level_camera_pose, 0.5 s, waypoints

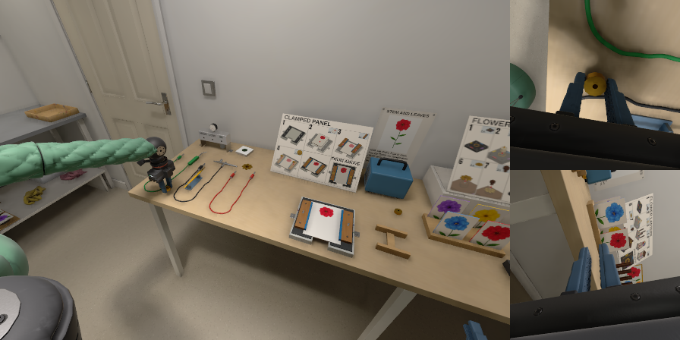R 545 637 210, 37 1 93, 0 -100 1, 12. L -399 634 754, 0 100 0, 37 0 93, 27. Base. Head 25 35. Camera 664, 0 58 82, 100 0 0
R636659302537501593500400501012 L400659438500600500537500593027 B500500500 E500500

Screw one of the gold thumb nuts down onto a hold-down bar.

L420644433500600500502500600015
